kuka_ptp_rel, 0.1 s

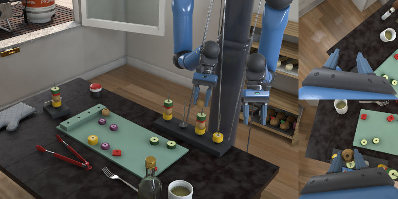R joints -47 3 123 -16 -102 -152, 412 48 214, 46 9 -88, 21 -98 1, 36. L joints 3 -5 134 -13 -103 -159, 446 282 220, 40 23 -88, 49 -87 0, 55. Torso joints 710. Base. Camera 1734 533 993, -77 -42 -48, -49 87 2

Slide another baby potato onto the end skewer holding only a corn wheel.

R: PTP_REL {A1 -1.88, A2 0.84, A3 -1.21, A4 0.82, A5 0.84, A6 -1.26}
R: GRIP(32.3)
